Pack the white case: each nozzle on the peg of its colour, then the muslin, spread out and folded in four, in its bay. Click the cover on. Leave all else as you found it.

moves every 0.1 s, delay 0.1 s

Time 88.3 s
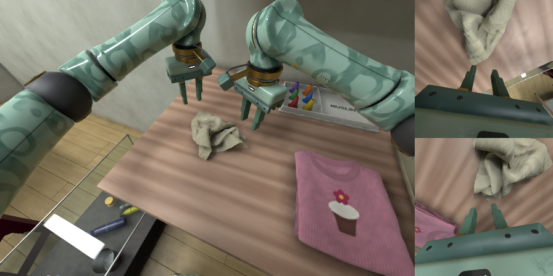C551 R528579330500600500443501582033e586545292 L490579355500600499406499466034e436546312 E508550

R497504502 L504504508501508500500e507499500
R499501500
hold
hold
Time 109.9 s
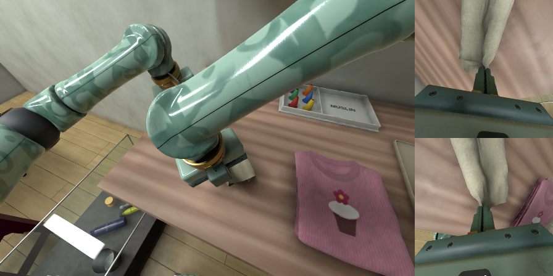C551 R510586292534593513587464535002e554494284 L488587346534593513413536465002e413559305 E508550

R480516491502500497500 L480516491501500498500
R482513492e477515503 L482513492501500498500
R485510493501500498520e487519507 L485511494501500498520
R492505497 L492506497
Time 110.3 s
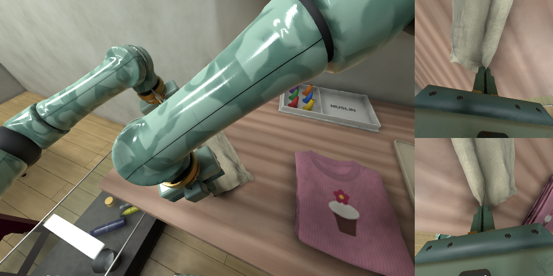C551 R502593288537592515585460534002e541499284 L480593343537592515415540466005e403565298 E508550

R497501499 L497501498
R499498499 L500497498
R499497498499500501500 L500497499
R499493499498500504500 L498493500498500504500
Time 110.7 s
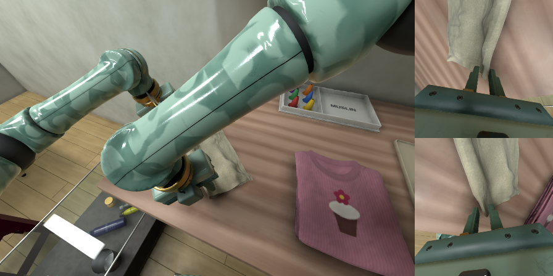C551 R500593288538591515585459534022e539502285 L478593342538591515415541466022e400565296 E508550

R498489499497500508500 L497489499497500508500
R495490498495500513500 L496489497495500513500
R492495496494500515500 L493495495494500515500
R490507495495500514500 L489506496494500514500
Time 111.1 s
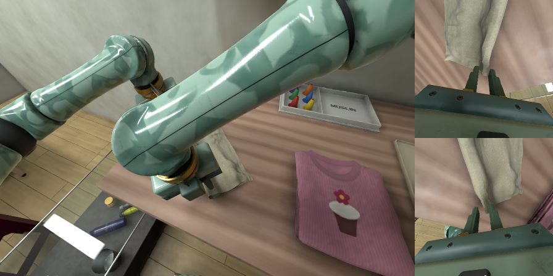C551 R498589287524597509590474536022e547501287 L477590341525596510410526464022e403559300 E508550

R488517494496500511500 L487517495495500512500
R488520495496500509500 L488519495496500509500
R491514496497500507500 L491513496498500507500
R495498498 L495498497499500504500
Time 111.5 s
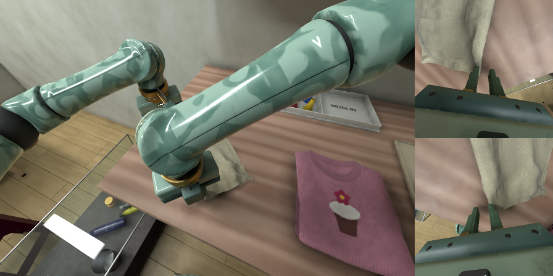C551 R494596285509600503593491537022e553508291 L472596339509600503408509463022e405556302 E508550

R500481500500499502500 L498481498499499501500
R509470505501493502500 L500469497498494499500
R519466512501486503500 L503466495497487499500
R531476520502479504500 L505475492496479499500
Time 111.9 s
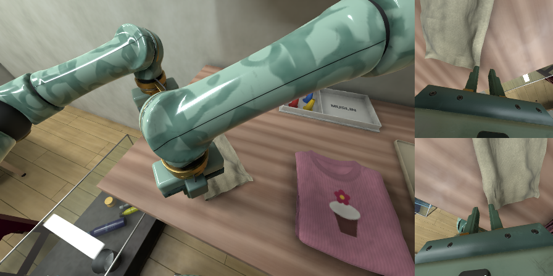C551 R495587286505600504590494543022e558506290 L471588339507600501410507457022e405550303 E508550

R540487526503473505500 L505486490494473498500
R543494528503470505500 L505493489493471497500
R542494528503470505500 L505494489493470497500
R539494528503469505500 L505493488494470497500
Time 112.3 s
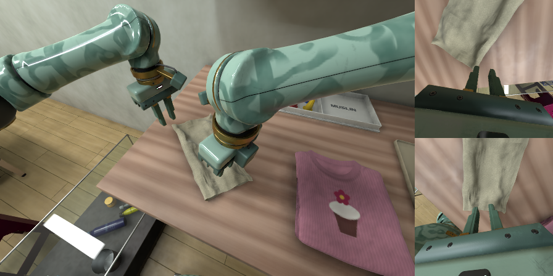C551 R511581297495600507566498575022e582511289 L473582334511599497434505425022e404542304 E508550

R533495528502469505506 L506494486494470497506
R523497528502469505500 L508496483495470497500
R513499527501469504513 L509498481497470497507
R502500527501469503500 L511500477499469496500e492499495
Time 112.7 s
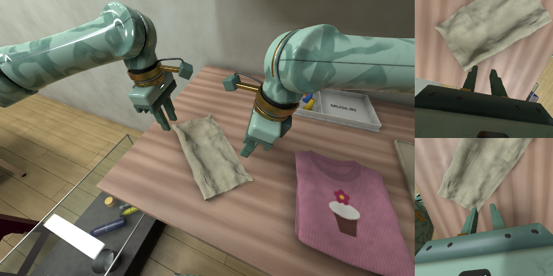C551 R524580310483598505527500596035e601523284 L476580328517598496473501404035e401538303 E508550

R494501527500469503508 L512501474500469496508
R489501527500470503500 L512501473500470497500
R487501525500471503503 L512501474499471497503
R489501519500477503500 L510501480499477497500
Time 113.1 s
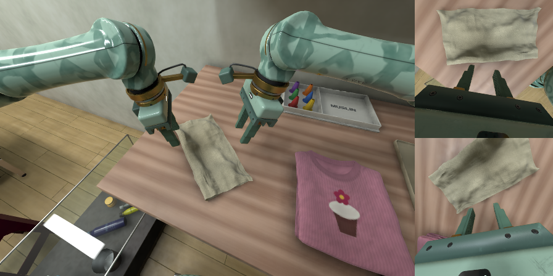C551 R521580322479598495482501598046e597531287 L481581318521598505518501402046e399537301 E508550

R492501513500484502500 L507501485500485498500
R496500506501492501500 L504499492500492499500
hold
hold
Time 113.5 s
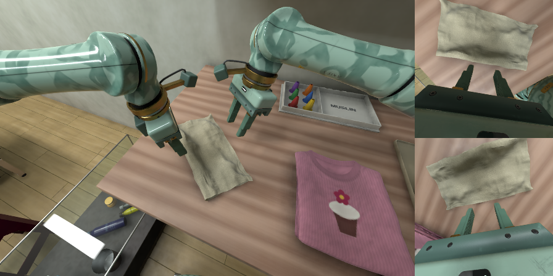C551 R518581327478597491462500593046e590535291 L484581312523597509537500407046e399535301 E508550

hold
R491501499500500500500 L507501505
R482505498500499500500 L514505509500499500500
R482517498 L514518509
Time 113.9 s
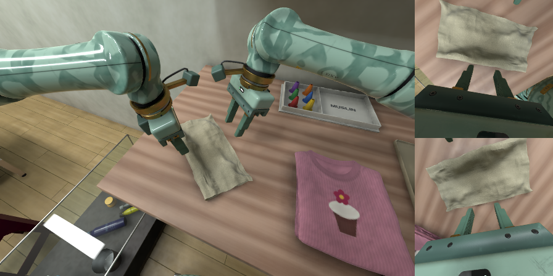C551 R516581326477597491462500593046e590535291 L486581314523597509538500407046e400535302 E508550

R489529498 L509529506500499500500
R495530498 L504530503
R498527499 L501526500
R500521499 L500520499
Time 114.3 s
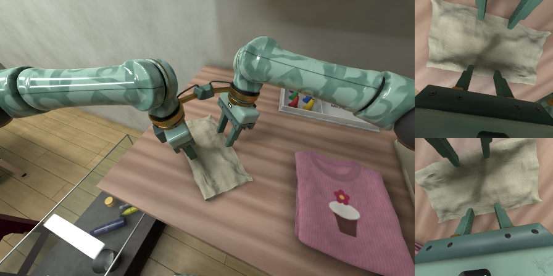C551 R512592326478597490462500592046e586541292 L489593316522597509539500408046e405541304 E508550

R500517499 L500516499
R501509500 L500510499
R501504499
hold
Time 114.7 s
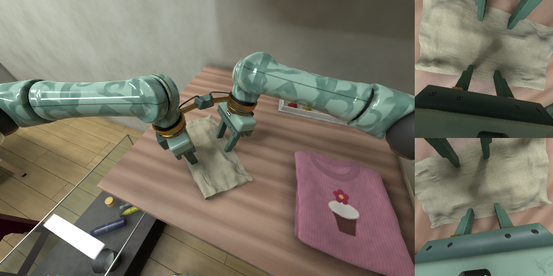C551 R512597326477597491462499592046e586546292 L489598317523597510539500408046e405546304 E508550

hold
R501503500500499499490 L499502499500500500490
R501503500500499499490 L499502499500500500490
R501503500499500500490 L500502500500500501490
R500502500499500500490 L500502500500500501490
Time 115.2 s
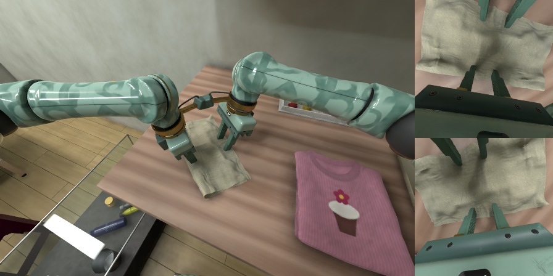C551 R512597326478597491461500592036e586546292 L489598316523597510539500408036e404546304 E508550

R500502500500500500490 L500501500500500500490
R500502499500500499490 L500501500500500500490
R500502499500500500491 L500502500500500500490
R500502499500500500492 L500502500500500500492
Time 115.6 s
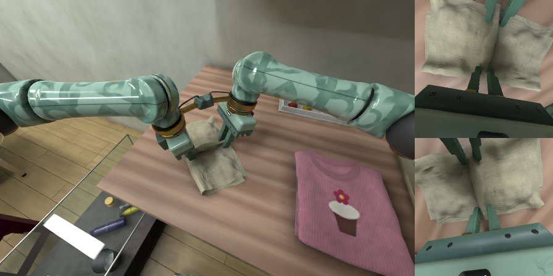C551 R512597326478597491461500592017e586546292 L489598316523597510539500408017e404546304 E508550

R501502500500500500495 L500501500500500500492
R500502500499500500495 L500502499499500500495
hold
hold
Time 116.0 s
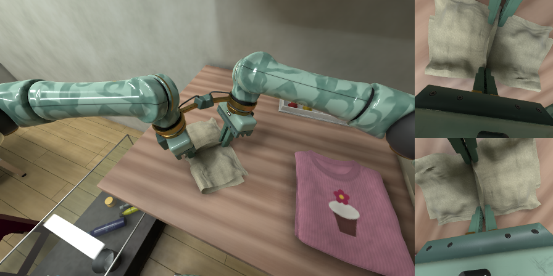C551 R512597326477597491461500592008e586546292 L489598316523597510539500408003e404546304 E508550

R501493500 L499492499
R501481500 L499480499
R501464500 L499464499
R501453499 L499454498
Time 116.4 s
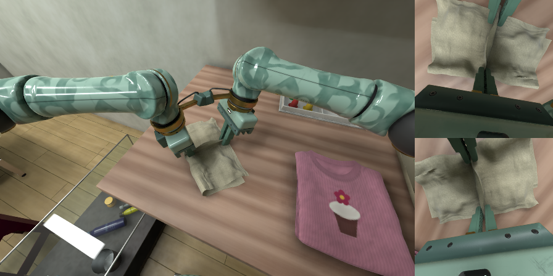C551 R512594326477597490461500592008e586543292 L489594316523597509539500408003e404543304 E508550

R501448499 L499449498
R501446500 L499448499
R501446501 L499448499
R500450500 L499451499
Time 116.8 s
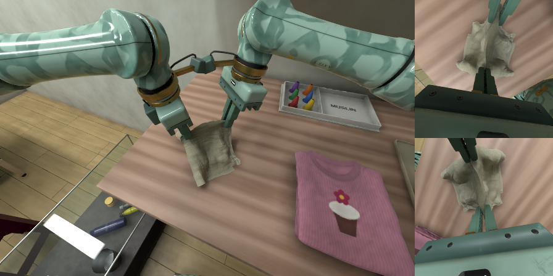C551 R512573326477597490461500592008e585530292 L489573316523597509539500408003e404529304 E508550

R501461499 L500462499
R501473500 L500474499
R501486500 L500488499
L499496500
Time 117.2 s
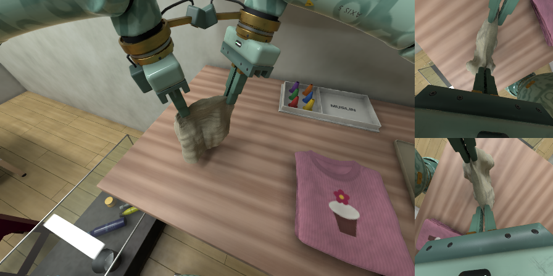C551 R512557326478597490461500592006e583519291 L489557316523597509539500408003e406518303 E508550

Le501503501
hold
hold
hold
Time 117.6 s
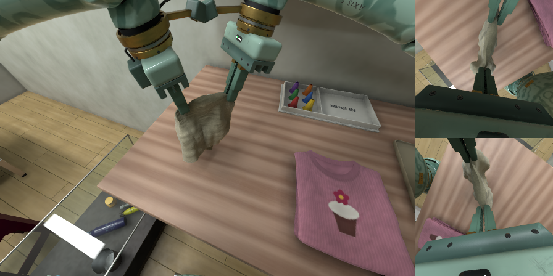C551 R512556326477597490461500592006e583519291 L489556316523597509539500408003e406519303 E508550

hold
hold
hold
hold
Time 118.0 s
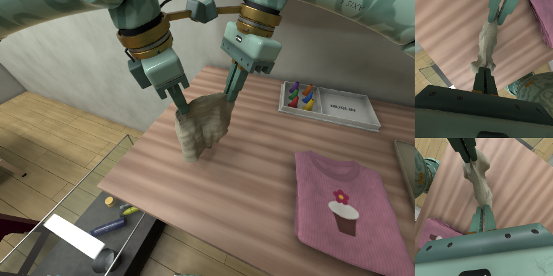C551 R512556326478597490461501592006e583519291 L489556316523597509539500408003e406519303 E508550

hold
hold
hold
hold
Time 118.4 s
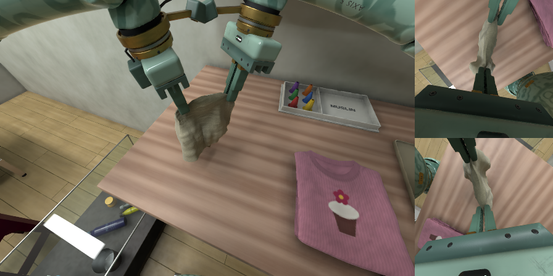C551 R512556326478597490461501592006e583519291 L489556316523597509539500408003e406519303 E508550

hold
hold
hold
hold
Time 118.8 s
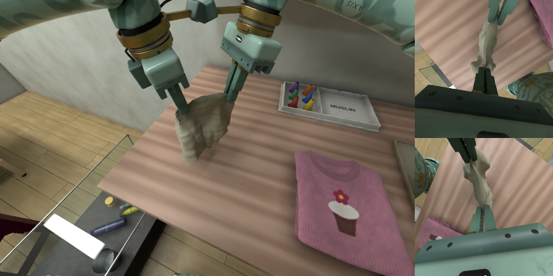C551 R512556326478597490461501592006e583519291 L489556316523597509539500408003e406519303 E508550

hold
hold
hold
hold
R502500493500505503500 L500498497500505501500
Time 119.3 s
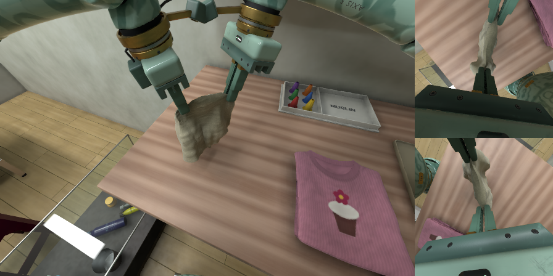C551 R512556326478597490461501592006e583519291 L489556316523597509539500408003e406519303 E508550

R503501486499510508500 L501495494500511502500
R505502479497516514500 L503490492500516504500
R505504475496520519500 L504487491499519505500
R502505476496519524500 L504485493499519506500
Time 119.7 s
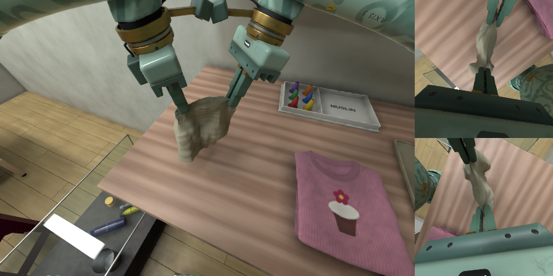C551 R513556321466594492475498597006e592522288 L490554314521598506525500403003e408518303 E508550

R499506480497517527500 L504484495500518507500
R497507485498514528500 L505484497500515507500
R496506489499512527500 L505485499500512506500
R497505493500510522500 L503488500500509505500
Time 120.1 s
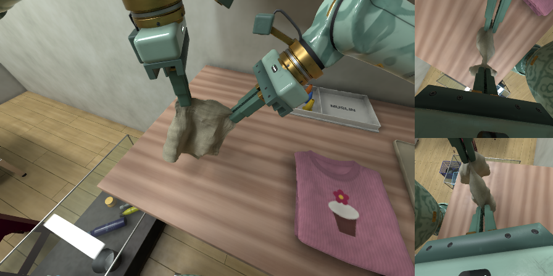C551 R513559313433575501500498600006e610538278 L491547312513599500499501400003e415512304 E508550

R498504495500507516500 L502492500500506504500
L500495500500504502500
R500501498500501503500
hold
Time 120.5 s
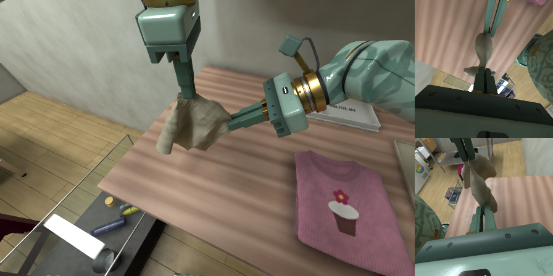C551 R511560311418556509511500599006e617549271 L493544312507600499489500401003e419508305 E508550

hold
R502501500
hold
hold
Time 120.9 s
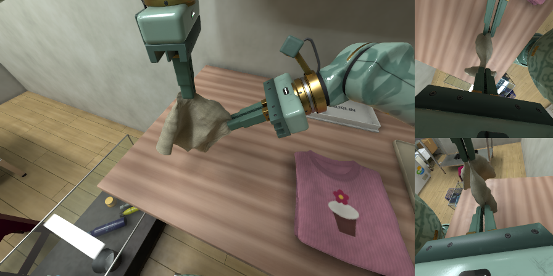C551 R511560311417555509511500599006e617550270 L493544312507600499488500401003e419508305 E508550

hold
hold
hold
hold
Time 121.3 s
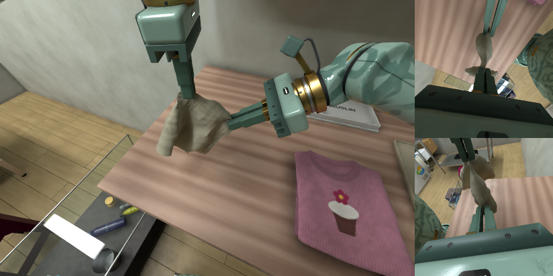C551 R511560311417555509511500599006e617550270 L493544312507600499488500401003e419508305 E508550

hold
hold
hold
hold
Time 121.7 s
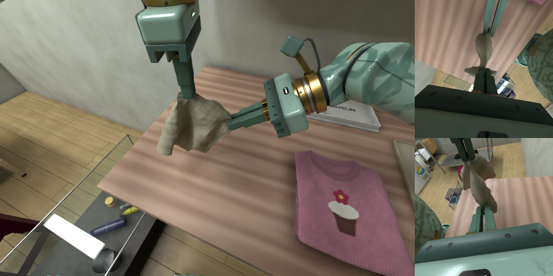C551 R511560311417555509511500599006e617550270 L493544312507600499488500401003e419508305 E508550

hold
hold
hold
hold
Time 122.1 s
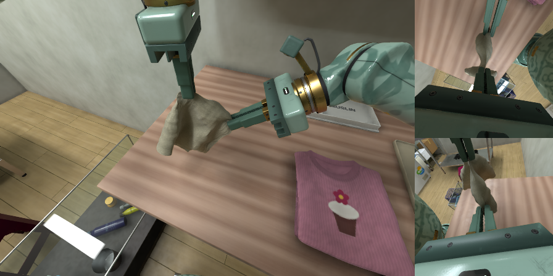C551 R511560311417555509511500599006e617550270 L493544312507600499488500401003e419508305 E508550

R501501499500500499540
R501501499500500499540
R501500499500500500539
L500500499
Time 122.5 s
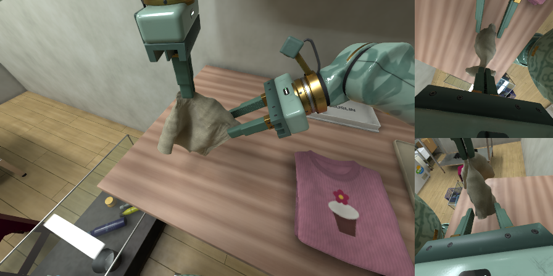C551 R512560311418556509511500599059e617550270 L493544312507600499489500401003e419508304 E508550

hold
hold
hold
hold
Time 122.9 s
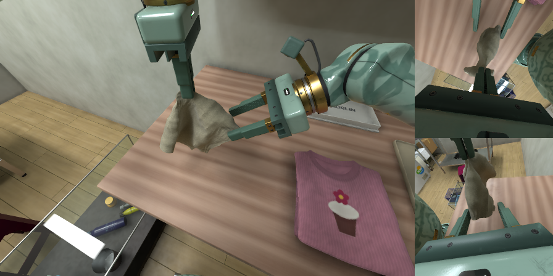C551 R512560311418556509511500599060e617550270 L493544312507600499489500401003e419508304 E508550

hold
hold
hold
hold
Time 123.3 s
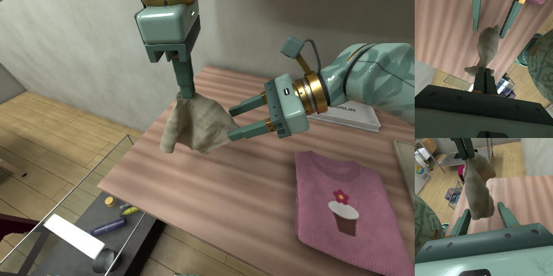C551 R512560311418556509511500599060e617550270 L493544312507600499489500401003e419508304 E508550

hold
hold
hold
hold
hold
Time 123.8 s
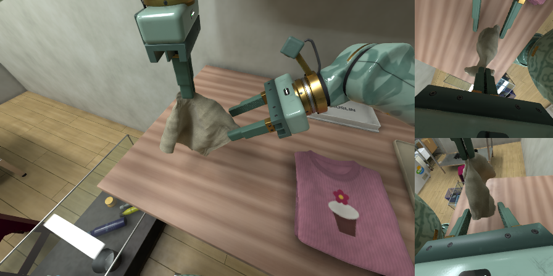C551 R512560311418556509511500599060e617550270 L493544312507600499489500401003e419508304 E508550

hold
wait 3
R495499497
R491499495
R489499493
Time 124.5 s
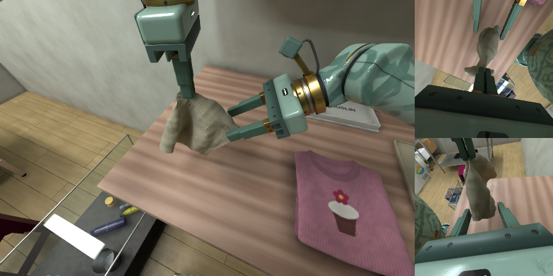C551 R510560310417556509511500599060e617550270 L493544312507600499489500401003e419508304 E508550

R491498494
R494498496
R498499498
hold
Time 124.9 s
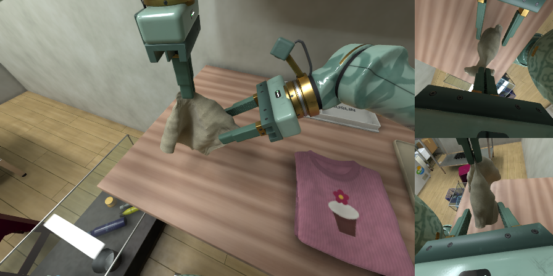C551 R507560308418556509511500599060e616549272 L493544312507600499489500401003e419508304 E508550

hold
hold
hold
hold
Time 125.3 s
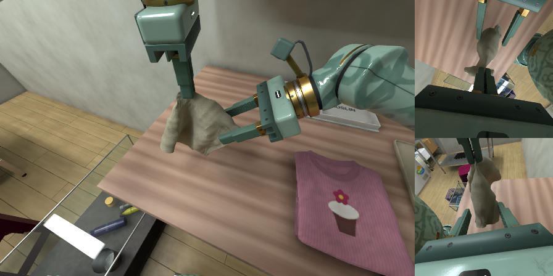C551 R507560308418556509511500599060e616549272 L493544312507600499489500401003e419508304 E508550

hold
hold
R499500499 L500499500502501503500
R498500499500501501500 L500500500504502506500
R498501499500502503500 L500500499506503509500
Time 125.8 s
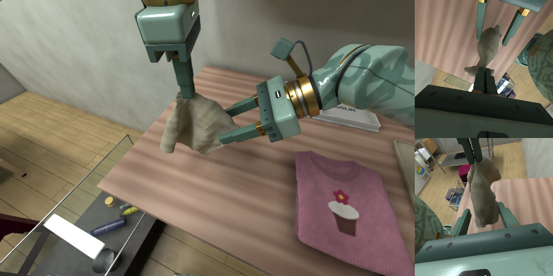C551 R507560308418556509511500599060e616549272 L493544313506600500488501401003e420507304 E508550

R497501499501503504500 L500499498507504511500
R496501498501504504500 L500499499508505513500
R496501498501504504500 L500499499509506513500
R497501498501503504500 L500499500509506513500
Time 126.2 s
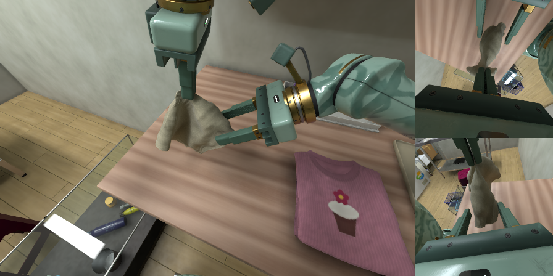C551 R506561308415552513515500599060e616552271 L492544312490599510482508402003e426501303 E508550

R497501499501503504500 L500499499509507513500
R496501499501503504500 L500500499509507513500e519481490
R496501499501503504500 L500500499509507512500
R496501499501503504500 L500499499508507512500
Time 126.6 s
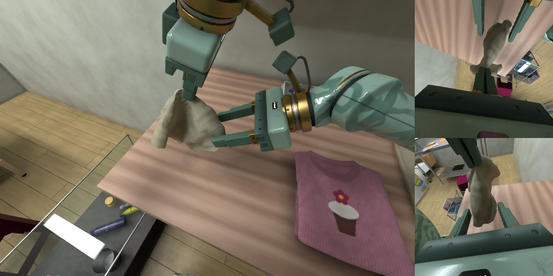C551 R504561307413546518520500598060e617554269 L492544312473593525470516406003e434494300 E508550

R497501499501503504500 L500499499507506512500
R498501499500503503500 L500499499506505509500e514487490
R498500499 L500499500504504506500
L500500500502502503500
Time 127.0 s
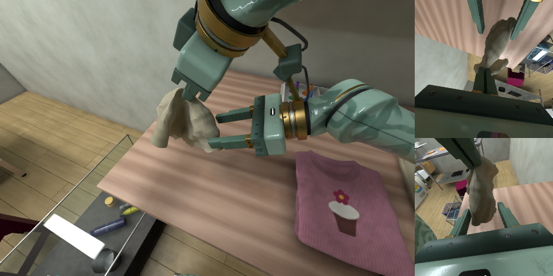C551 R503562307412541522524500597060e617557268 L493544312462585537459520411003e441488296 E508550

L500500500
hold
hold
hold
